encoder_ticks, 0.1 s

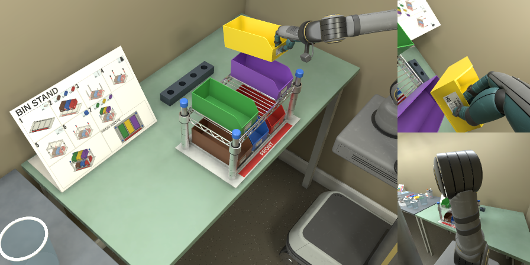R joints -1 -9 45 106 -45 57 61, 413 223 347, 26 -20 -94, 96 2 26, 0, tips 13 35 104, 18 43 105, 3 43 106. Torso joints 580. Base. Camera -101 1189 1146, 44 -50 -74, -75 -66 1
2040,1941,2560,3248,1536,2693,2737,0,13,35,104,18,43,105,3,43,106,580,0,0,2048

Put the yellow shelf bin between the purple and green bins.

1977,2091,2690,3175,1385,2848,2911,0,18,68,83,16,21,92,5,26,95,580,0,0,2048
